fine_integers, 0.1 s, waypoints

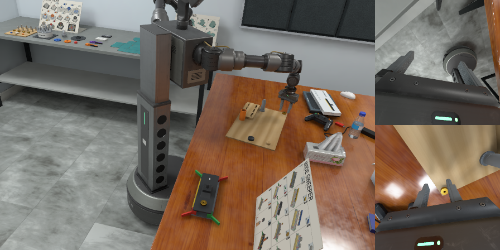R 618 -369 65, -1 1 -100, -27 96 1, 42. L 401 476 192, 0 0 -100, 0 -100 0, 110. Base. Camera -898 -1430 975, 50 69 -53, 83 -55 7
61841,-36889,6479,4196,-31064,-119,4244,40109,47631,19166,-31408,0,1,11000,0,0,0

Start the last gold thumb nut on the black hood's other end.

65064,-34822,6335,6089,-30777,15,4244,40097,47649,19168,-31417,-1,2,11000,-7,0,13
